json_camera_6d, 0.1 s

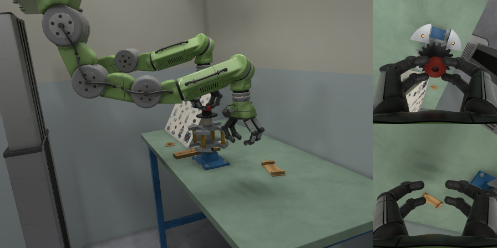R 193 65 1033, 8 96 26, -69 -13 71, 36, tips 18 -26 130, 18 26 130, -18 27 131, -18 -26 131. L 83 -61 1233, 8 97 24, -83 20 -52, 23, tips 18 20 131, 18 -19 131, -18 -19 130, -18 21 131. Base. Camera 485, -8 -97 -25
{"right": {"position": [0.193, 0.065, 1.033], "rotation": [-0.715, 0.238, -0.657, -0.694, -0.127, 0.709], "gripper": 0.036, "thumb": [0.018, -0.026, 0.130], "index": [0.018, 0.026, 0.130], "middle": [-0.018, 0.027, 0.131], "ring": [-0.018, -0.026, 0.131]}, "left": {"position": [0.083, -0.061, 1.233], "rotation": [0.552, 0.154, -0.820, -0.830, 0.199, -0.521], "gripper": 0.023, "thumb": [0.018, 0.020, 0.131], "index": [0.018, -0.019, 0.131], "middle": [-0.018, -0.019, 0.130], "ring": [-0.018, 0.021, 0.131]}, "base": [0.000, 0.000, 0.000]}

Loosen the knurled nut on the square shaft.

{"right": {"position": [0.193, 0.064, 1.033], "rotation": [-0.715, 0.237, -0.658, -0.694, -0.127, 0.709], "gripper": 0.036, "thumb": [0.018, -0.026, 0.131], "index": [0.018, 0.026, 0.130], "middle": [-0.018, 0.027, 0.131], "ring": [-0.018, -0.026, 0.131]}, "left": {"position": [0.082, -0.061, 1.234], "rotation": [0.885, 0.037, -0.465, -0.458, 0.253, -0.852], "gripper": 0.008, "thumb": [0.018, 0.016, 0.128], "index": [0.018, -0.009, 0.126], "middle": [-0.018, -0.010, 0.126], "ring": [-0.018, 0.010, 0.125]}, "base": [0.000, 0.000, 0.000]}
